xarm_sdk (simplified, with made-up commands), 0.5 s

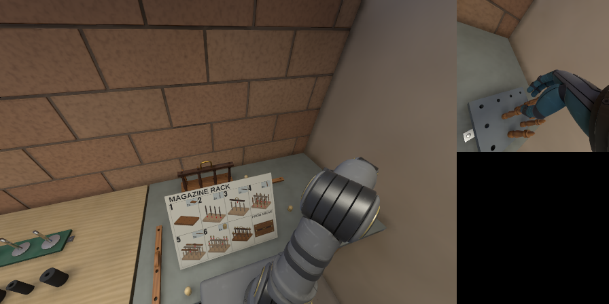R 300 -434 211, 2 -4 -100, 51 -86 5, 28, tips 12 19 104, 20 59 105, 6 59 105. Base. Camera 22 134 719, 76 -22 -61, -28 -96 0
arm.set_servo_cartesian([300.0, -433.6, 211.2, 177.3, 0.1, 30.8])
arm.set_gripper_position(294)
arm.move_thumb(12.1, 19.0, 104.0)
arm.move_index(20.1, 59.5, 105.1)
arm.move_middle(5.9, 59.4, 105.4)
base.move(0.0, 0.0, 0.0)

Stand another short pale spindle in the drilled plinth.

arm.set_servo_cartesian([278.2, -461.5, 170.3, 177.1, 0.3, 30.8])
arm.set_gripper_position(292)
arm.move_thumb(12.2, 18.7, 104.0)
arm.move_index(20.0, 59.1, 105.0)
arm.move_middle(5.9, 59.5, 105.4)
